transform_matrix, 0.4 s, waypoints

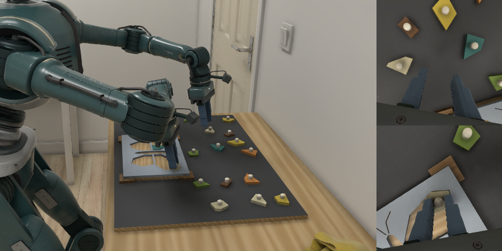R 409 -83 44, 20 -5 -98, -31 -95 -2, 18. L 541 135 82, 18 -9 -98, -48 -88 -1, 36. Base. Camera 281 -1110 571, 15 92 -37, 99 -14 4
right matrix: 0.928 -0.313 0.203 0.409 -0.309 -0.950 -0.049 -0.083 0.208 -0.017 -0.978 0.044; gripper: 0.018
left matrix: 0.861 -0.478 0.176 0.541 -0.470 -0.878 -0.088 0.135 0.197 -0.007 -0.980 0.082; gripper: 0.036
base: 0.000 0.000 0.000

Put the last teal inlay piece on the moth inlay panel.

right matrix: 0.928 -0.314 0.203 0.409 -0.311 -0.949 -0.049 -0.084 0.208 -0.017 -0.978 0.055; gripper: 0.026
left matrix: 0.861 -0.478 0.176 0.541 -0.470 -0.878 -0.088 0.134 0.197 -0.007 -0.980 0.082
